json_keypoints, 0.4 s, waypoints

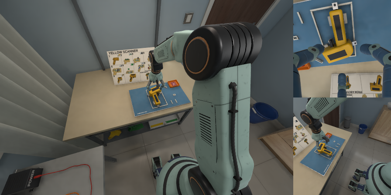R 528 76 969, 6 -3 -100, 51 86 1, 76, tips 0 -46 147, 40 23 147, -40 23 147. Base. Camera 44 200 1512, 58 -8 -81, -13 -99 0
{"arm": {"points": [520.0, 79.7, 1088.3, 502.8, 35.0, 968.2, 552.3, 117.6, 968.9], "thumb": [0.0, -46.0, 146.6], "index": [39.9, 23.0, 146.7], "middle": [-40.3, 23.1, 146.6]}, "base": [0.0, 0.0, 0.000]}

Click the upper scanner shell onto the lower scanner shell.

{"arm": {"points": [514.7, 79.6, 1094.3, 496.6, 34.8, 974.4, 546.1, 117.3, 974.7], "thumb": [0.0, -45.9, 146.6], "index": [39.8, 22.9, 146.8], "middle": [-39.7, 23.6, 146.6]}}
